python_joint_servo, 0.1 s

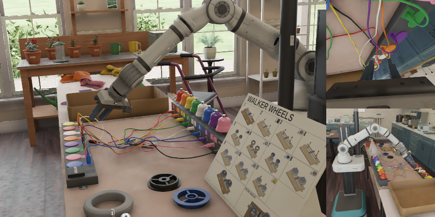R joints -89 52 77 -66 28 -66, 166 772 911, 43 55 -71, -55 79 28, 34. Torso joints 492. Base. Camera -1252 827 1302, 95 -20 -26, -22 -97 -4
arm.servo_j([-1.556, 0.911, 1.352, -1.148, 0.482, -1.145])
arm.gripper.move(0.034)
torso.move(0.492)
base.move(0.000, 0.000, 0.000)

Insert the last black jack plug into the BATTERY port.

arm.servo_j([-1.555, 0.919, 1.339, -1.161, 0.512, -1.424])
